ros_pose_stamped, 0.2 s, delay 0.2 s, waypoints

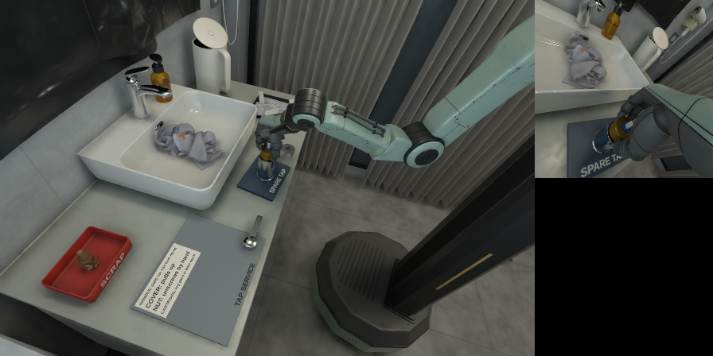R 581 222 129, 0 0 -100, 81 -59 0, 41, tips 15 25 148, 32 85 150, 8 87 151, -14 52 68. Base. Camera 319 791 684, 27 -62 -74, -86 -50 10
pose: {position: {x: 0.5813, y: 0.2224, z: 0.1290}, orientation: {x: 0.891, y: 0.454, z: 0.001, w: 0.002}}
gripper: {position: 0.0414}
thumb: {thumb_x: 0.0149, thumb_y: 0.0254, thumb_z: 0.1482}
index: {index_x: 0.0321, index_y: 0.0847, index_z: 0.1499}
middle: {middle_x: 0.0077, middle_y: 0.0872, middle_z: 0.1507}
ring: {ring_x: -0.0135, ring_y: 0.0521, ring_z: 0.0676}
base: {forward: 0.0000, left: 0.0000, turn_left: 0.000}

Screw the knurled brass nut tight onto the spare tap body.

pose: {position: {x: 0.5802, y: 0.2222, z: 0.1468}, orientation: {x: 0.893, y: 0.451, z: 0.002, w: 0.001}}
gripper: {position: 0.0613}
thumb: {thumb_x: 0.0184, thumb_y: 0.0156, thumb_z: 0.1482}
index: {index_x: 0.0308, index_y: 0.0980, index_z: 0.1500}
middle: {middle_x: 0.0078, middle_y: 0.0981, middle_z: 0.1497}
ring: {ring_x: -0.0135, ring_y: 0.0489, ring_z: 0.0754}
